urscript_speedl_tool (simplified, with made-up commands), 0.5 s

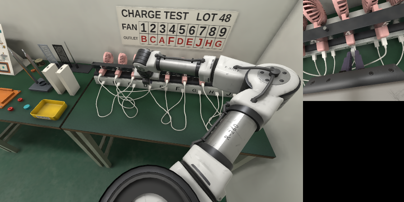R -13 465 547, 7 86 50, 99 0 -14, 11. Base. Camera 1344, 0 75 66, 100 0 0

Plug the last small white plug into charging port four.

speedl(in_tool([0.032, 0.001, 0.018, 0.00, 0.00, 0.00]), a=5)
rq_move(254)
set_base([-0.001, 0.000, 0.000])
